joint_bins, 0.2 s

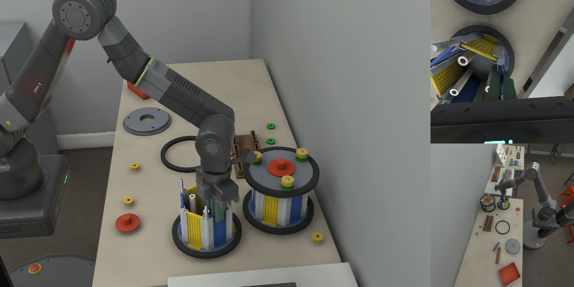R joints 14 50 75 0 55 137, 594 -203 113, 1 0 -100, 49 -87 1, 4. Torso joints 445. Base. Camera 545 -994 903, 5 81 -59, 100 -7 -2

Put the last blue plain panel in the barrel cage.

128 128 128 128 128 128 42 128 128 128 128
